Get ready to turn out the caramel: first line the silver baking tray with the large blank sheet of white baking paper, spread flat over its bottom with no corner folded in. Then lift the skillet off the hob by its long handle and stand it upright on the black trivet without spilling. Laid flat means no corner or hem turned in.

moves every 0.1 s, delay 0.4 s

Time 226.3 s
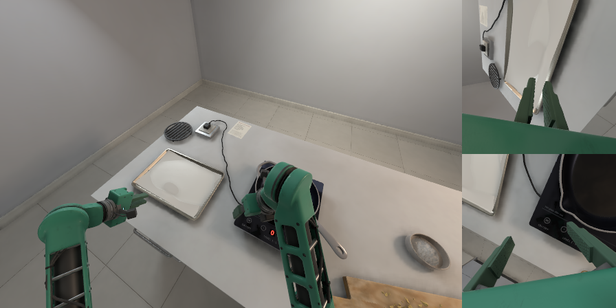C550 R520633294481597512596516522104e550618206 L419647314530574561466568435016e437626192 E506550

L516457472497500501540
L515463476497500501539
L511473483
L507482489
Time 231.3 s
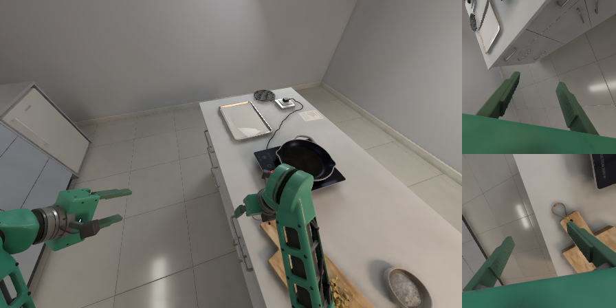C550 R522634295482597515597515520104e551619205 L427611292528578555464562430070e439617186 E506550

R551507522514513496489
R550507522514512495500
R550506522514512495490
R550506522514512496500
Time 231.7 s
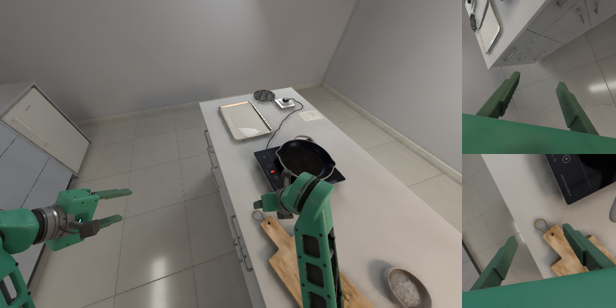C550 R539637303489594532599508508084e555625201 L427611292528578555464562430070e439617186 E506550

R551506522514513496492
R546505520513512496500
R540504517511510496497
R529502512508507497500
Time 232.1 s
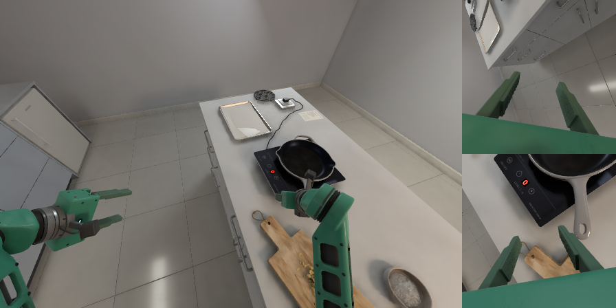C550 R559640312502587550600502493068e558630197 L427611292528578555464562430070e439617186 E506550

R519502508506505498500
R509501504
hold
hold
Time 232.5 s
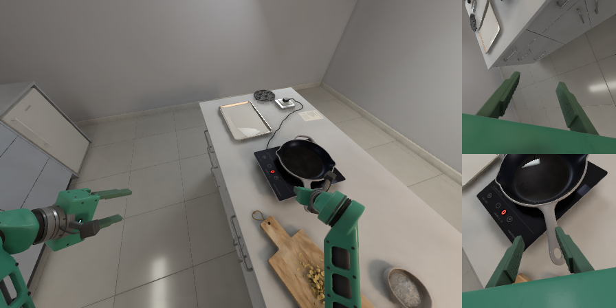C550 R577642320514577562597501477058e560632195 L427611292528578555464562430070e439617186 E506550

hold
R501506505501500499497
R503512511502499499493
R506520518503499499500
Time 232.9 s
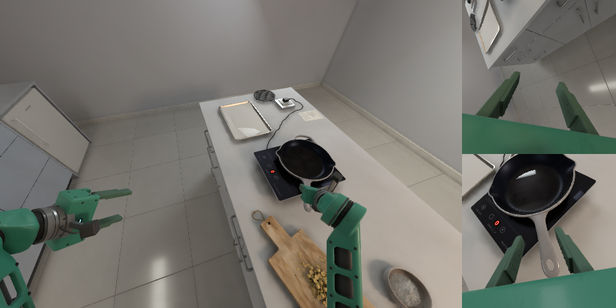C550 R582642322518573566596500473058e560633194 L427611292528578555464562430070e439617186 E506550

R508523522504499499489
R507525522505499499500
R506522520505499499491
R504516514503499499500
R503510509502499499500
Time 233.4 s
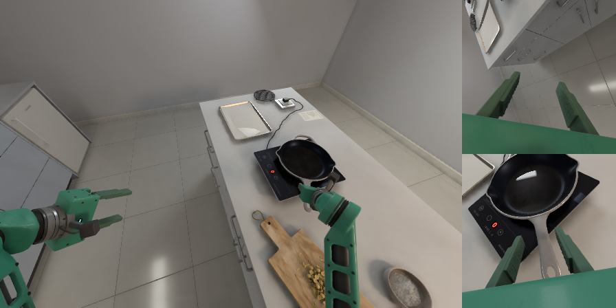C550 R583646326518572567597500474058e560633195 L427611292528578555464562430070e439617186 E506550

R501505504
hold
hold
hold
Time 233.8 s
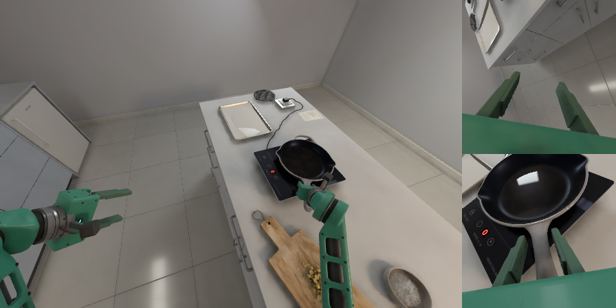C550 R585655333518568571597500475046e561634197 L427611292528578555464562430070e439617186 E506550

R500501500
R500504500
R500506500
R500506500
R500506500
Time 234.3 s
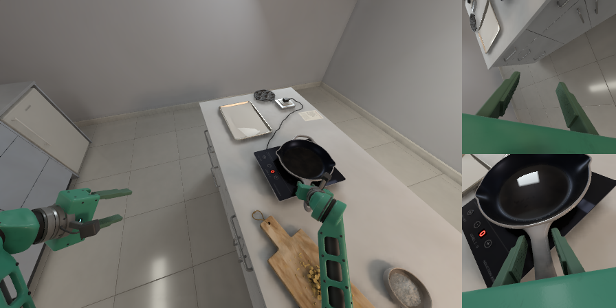C550 R586656334518567572597500475046e561634197 L427611292528578555464562430070e439617186 E506550

R500506500
R500500500
hold
hold
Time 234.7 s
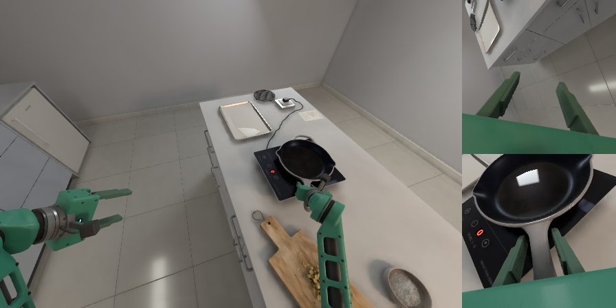C550 R586658335518567572597500475046e561634197 L427611292528578555464562430070e439617186 E506550

hold
hold
hold
R500500500500500500460
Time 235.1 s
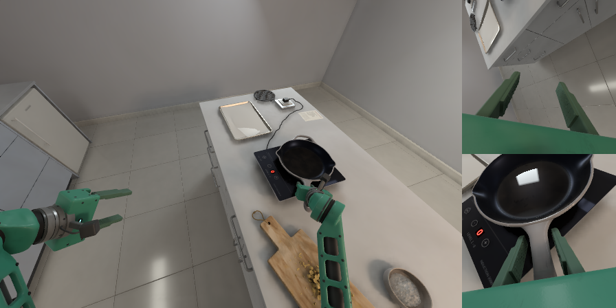C550 R586658334518567572597500475046e561634197 L427611292528578555464562430070e439617186 E506550

R500500500500500500460
R500500500500500500460
hold
hold
R500500500500500500460
R500500500500500500462
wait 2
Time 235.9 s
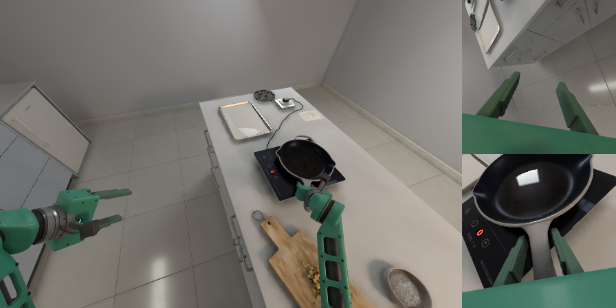C550 R586658335518567572597500475042e561634197 L427611292528578555464562430070e439617186 E506550

hold
R499499501501500500500
R499498501
R500495501503500499500
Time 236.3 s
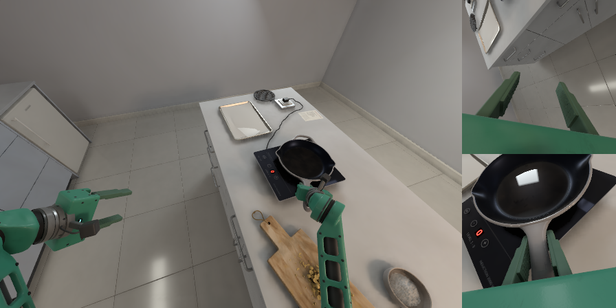C550 R586658334519567572597500475028e561634197 L427611292528578555464562430070e439617186 E506550

R500491502504500499500
R500487502506500499500
R500483503508499498500
R501476504509499498500
R502466506510500497500
R503457507
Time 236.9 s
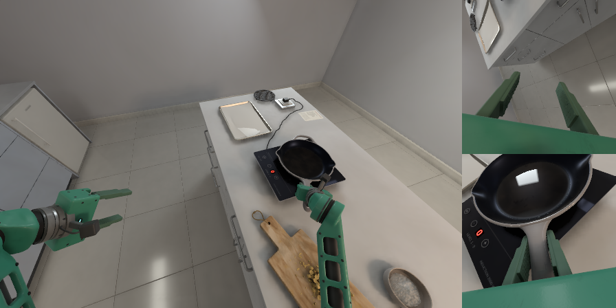C550 R586658334519567572597500475028e561634197 L427611292528578555464562430070e439617186 E506550

R504450509514501496500
R504445507
R504449505
R503459505
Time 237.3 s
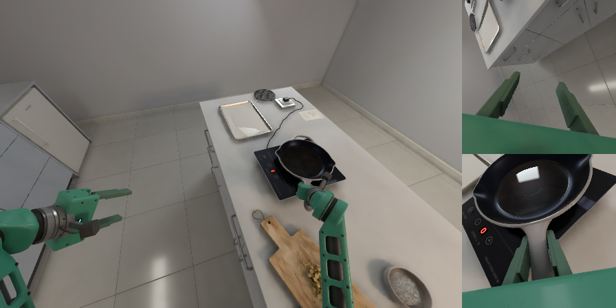C550 R585655333517570570597500476028e561633199 L427611292528578555464562430070e440617187 E506550

R503472506
R502480505
hold
hold
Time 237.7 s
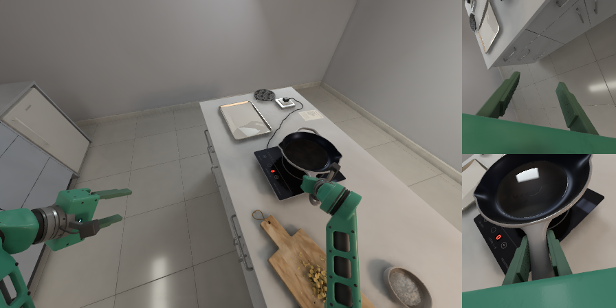C550 R585640334517568571597501476028e562631202 L427611292528578555464562430070e439617187 E506550

hold
hold
hold
R502488505514499496500
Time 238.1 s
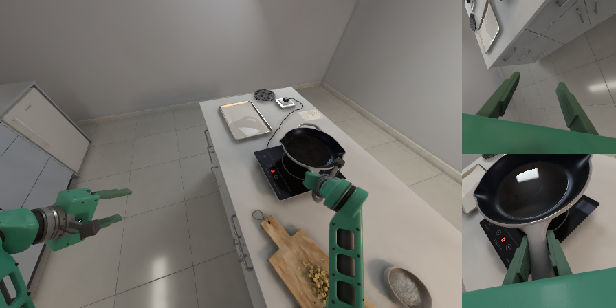C550 R585636334518568571597501476028e562630203 L427611292528578555464562430070e440617187 E506550

R503488504516500495500 B501500500
B506498502
B512496504
B519493506
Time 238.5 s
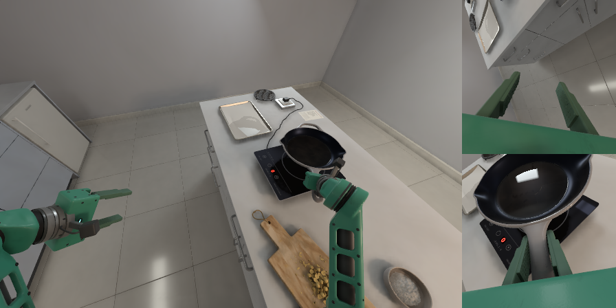C550 R585636334518568571597501475028e562630203 L427611292528578555464562430070e440617187 E506550

B525491508
B532490510
R503488506513501496500 B537488512
R501489505513500496500 B543486514
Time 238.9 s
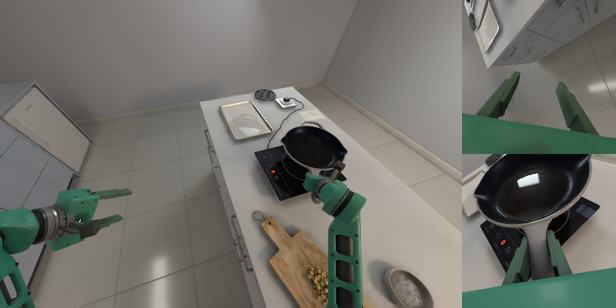C550 R585636333519564574597500475028e562631201 L427611292528579555464562430070e440617187 E506550

R502487506 B548484515
B552483516
B556482518
B560481519
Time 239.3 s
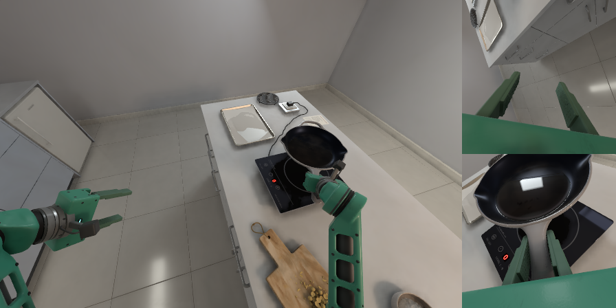C550 R586636334520563575597500474028e561631200 L427611292528578555464562430070e440617187 E506550

R501488505512499496500 B564480520
B566479521
B567478522
B569478522
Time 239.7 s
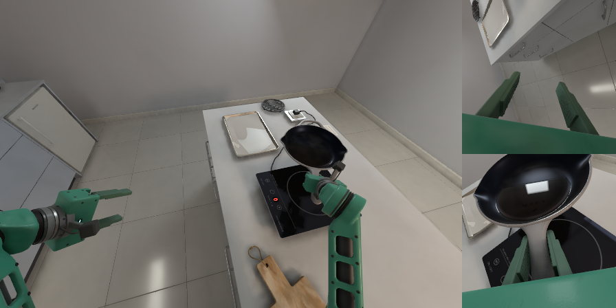C550 R586636334520562576597500475028e561632200 L427611292528578555464562430070e440617187 E506550

R502489504511501497500 B570478522
B570478522
B570478522
B569478522
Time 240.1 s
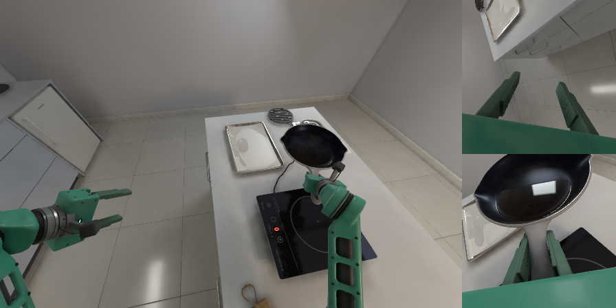C550 R585635334519561577597500476028e561632199 L427611292528578555464562430070e440617187 E506550

B567478522
B565479521
B562480520
R502488503 B559481519
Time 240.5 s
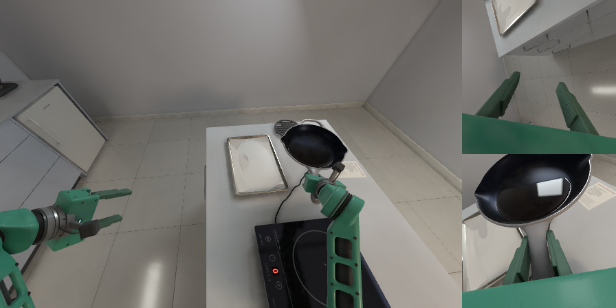C550 R585636334520560577597500475028e561632199 L427611292528578555464562430070e439617187 E506550

B555482518
B551484516
R502488504511500496500 B546485514
R502489503 B541486513
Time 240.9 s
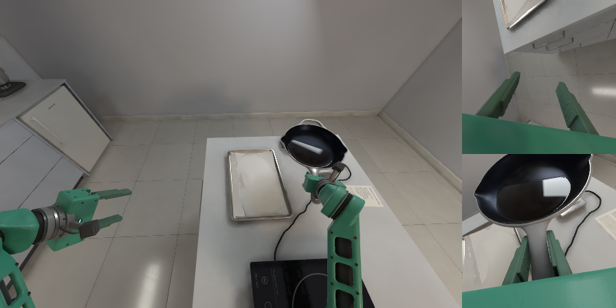C550 R585635334520561577597500475028e561632199 L427611292528578555464562430070e439617187 E506550

B536488512
B530490509
B523492507
B516494505
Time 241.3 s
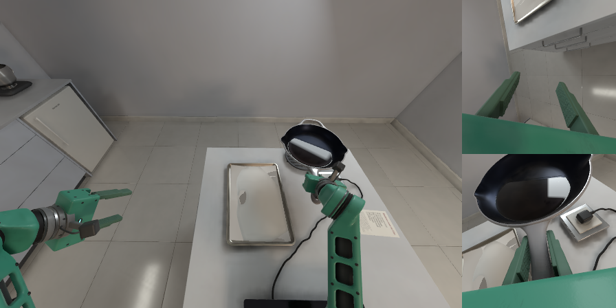C550 R585635334520561577597500475028e561632199 L427611292528578555464562430070e440617187 E506550

B507497504
hold
hold
hold
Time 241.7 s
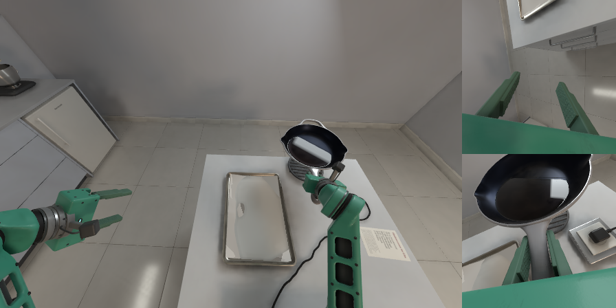C550 R585635334520561577597499475028e562632200 L427611292528578555464562430070e440617187 E506550

hold
hold
hold
hold
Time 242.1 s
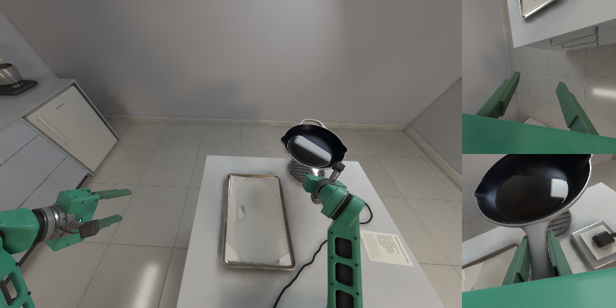C550 R585636334520561577597499475028e561632199 L427611292528579555464562430070e440617187 E506550

R502500500509501498500
R504506500509503498500
R507519499508506499500
R509525499506507500500
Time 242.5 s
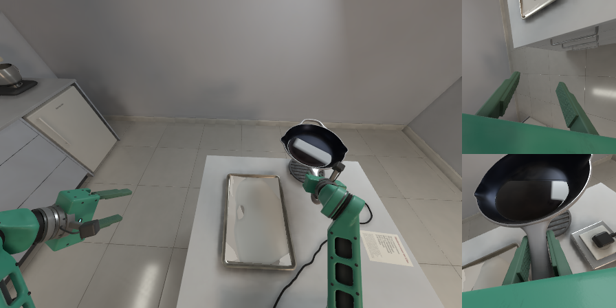C550 R585635334520560577597499475028e561632199 L427611292528578555464562430070e440617187 E506550

R509527501507506500500
R508526501507505499500
R506520502
R504514503
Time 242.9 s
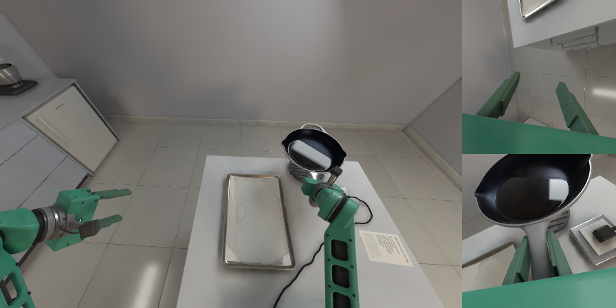C550 R586642333523562575596500471028e561633197 L427611292528578555464562430070e440617187 E506550

R503510505
R504510505
R504509503509501496500
R502506502506501497500
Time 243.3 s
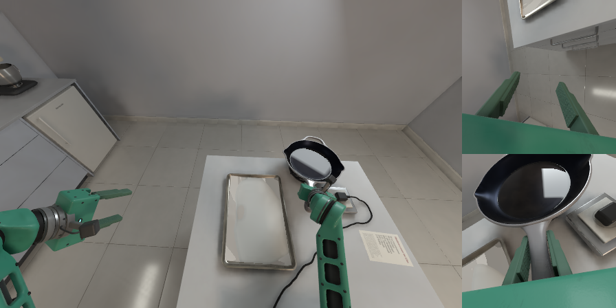C550 R588656331526567570593503463028e561634196 L427611292528578555464562430070e440617187 E506550

R501502502505500498500
R501505499502500499500
R500506497500499500500
R500508497498500501500
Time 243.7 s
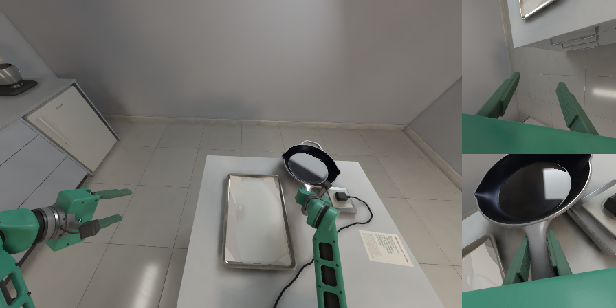C550 R589665331525567570593503464028e561635194 L427611292528578555464562430070e440617187 E506550

hold
hold
hold
R500513498489501503522
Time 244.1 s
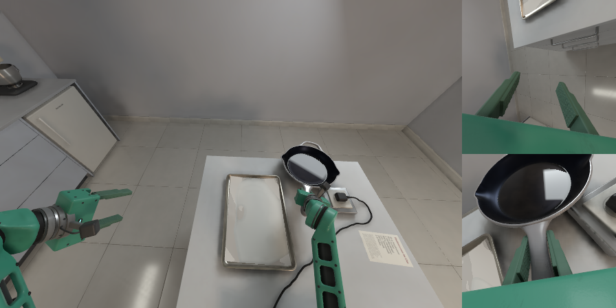C550 R589666331525566571593503464028e560636194 L427611292528578555464562430070e439617186 E506550

hold
hold
hold
hold
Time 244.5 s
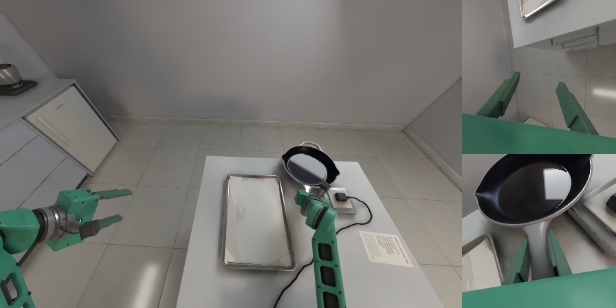C550 R589666331525567570593503464028e560636194 L427611292528578555464562430070e439617186 E506550

hold
hold
hold
R500500498499499500500
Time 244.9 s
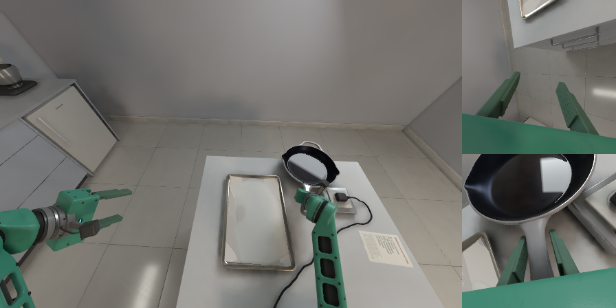C550 R589668331524573564593502463042e561634198 L427611292528578555464562430070e439617186 E506550

R499496496
R498488493498499499500
R496479490496499499500
R494471485496498500506
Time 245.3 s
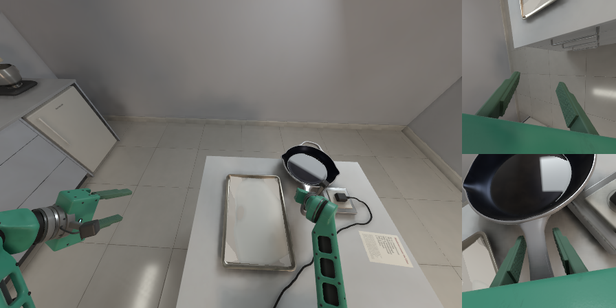C550 R589669331524574564593502463050e561634198 L427611292528578555464562430070e439617186 E506550

R492467478496498500500
R489466469496499500517
R486466463
R485465459498500501528
